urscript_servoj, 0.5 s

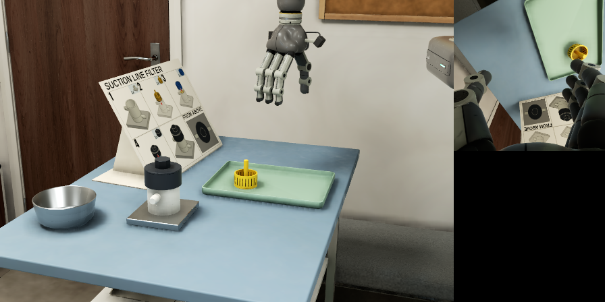R joints 32 30 4 117 -13 38 -89, 476 -229 1072, 0 0 -100, 60 80 0, 134, tips 0 -80 176, 30 78 178, 0 78 178, -30 78 178. Torso joints 957. Base. Camera 495 1316 1394, 9 -95 -31, -100 -9 1
servoj([0.5584, 0.5243, 0.0644, 2.0456, -0.2345, 0.6629, -1.5509])
rq_move(30)
set_thumb([0.000, -0.080, 0.176])
set_index([0.030, 0.078, 0.178])
set_middle([0.000, 0.078, 0.178])
set_ring([-0.030, 0.078, 0.178])
set_torso([0.957])
set_base([0.000, 0.000, 0.0000])

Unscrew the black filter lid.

servoj([0.2422, 0.5368, -0.1263, 1.9877, -0.0867, 0.7261, -0.7612])
rq_move(34)
set_thumb([0.000, -0.079, 0.176])
set_index([0.030, 0.077, 0.178])
set_middle([0.000, 0.077, 0.178])
set_ring([-0.030, 0.077, 0.178])
